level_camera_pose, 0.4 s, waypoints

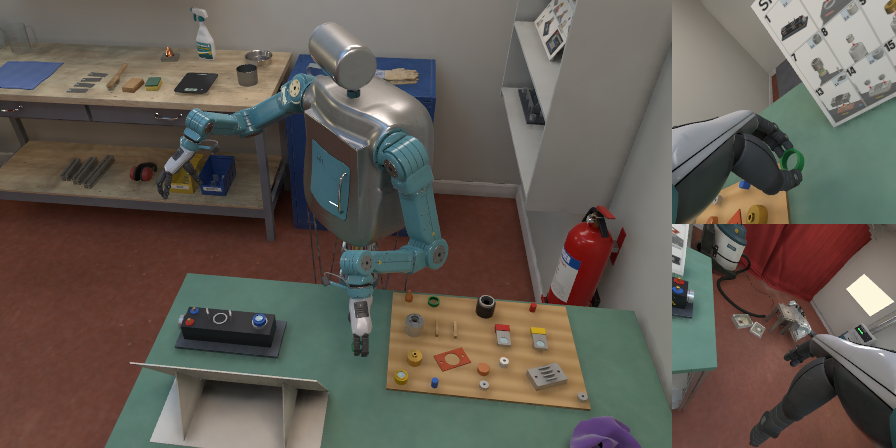R -504 1034 1439, 0 100 0, -83 0 -56, 96, tips 15 -12 123, 21 106 124, 4 106 125. L 43 1177 927, 0 100 0, -16 0 99, 28, tips 16 -25 124, 24 -69 125, 7 -68 125. Base. Camera 1283, -1 64 77, 100 1 0
R374758610500600500417500444096t500500500i500500500m500500500 L511794482500600500484500599028t500500500i500500500m500500500 B500500500

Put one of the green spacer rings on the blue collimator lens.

L475792495500600500485500599014t502483495i499510498m500509497
